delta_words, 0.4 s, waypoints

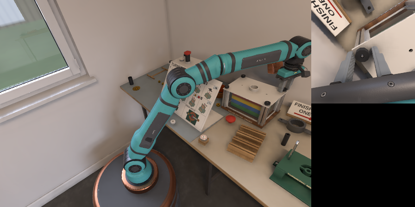R 595 584 760, 0 100 2, -95 1 -30, 34. Base. Camera 754, -9 60 79, 99 15 0

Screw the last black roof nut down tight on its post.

R down 2 ccw 56 tipright 1 B500500500
